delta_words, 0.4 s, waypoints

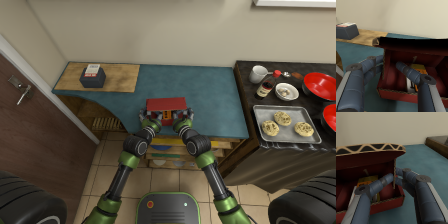R 81 669 440, 14 33 93, 99 -5 -13, 0, tips 0 -4 141, 12 11 145, -12 9 145. L -91 671 438, -15 34 93, 99 5 14, 23, tips 0 17 143, 12 -23 146, -12 -23 146. Base. Head 0 57. Camera 778, 0 84 54, 100 0 0

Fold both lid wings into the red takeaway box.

R down 1 near 1 tipaway 0t500512493i500484493m500489496 L right 10 up 20 near 60 tipaway 0 open 12t500511503i500495501m500496501 B500501500 E501502
